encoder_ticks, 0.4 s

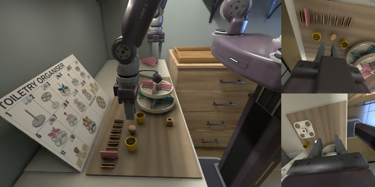R joints 20 39 -5 125 0 21 -110, 389 -307 209, 0 0 -100, -100 0 0, 42. L joints -5 52 9 92 1 27 -1, 492 151 134, -1 0 -100, -8 -100 0, 24. Torso joints 868. Base. Camera 437 529 449, 5 -85 -52, -100 -4 -2
2274,2496,1996,3466,2053,2282,793,42,1994,2640,2151,3099,2056,2352,2042,24,868,0,0,2048

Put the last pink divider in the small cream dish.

2275,2496,1996,3466,2052,2283,793,42,2099,2779,2106,2919,2049,2434,1985,24,868,0,0,2048
